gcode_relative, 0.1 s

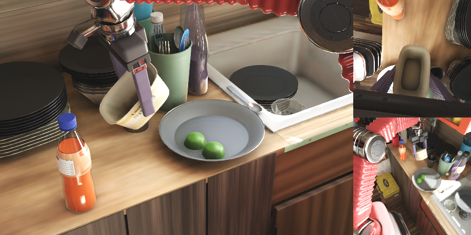R 572 284 1058, 9 -19 -98, 100 5 8, 85. Camera -291 634 1642, 73 -37 -57, -47 -88 -3

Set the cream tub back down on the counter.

G91 G1 X5.5 Y16.4 Z-3.8 A4.0 B0.5 C-0.5 S75.8
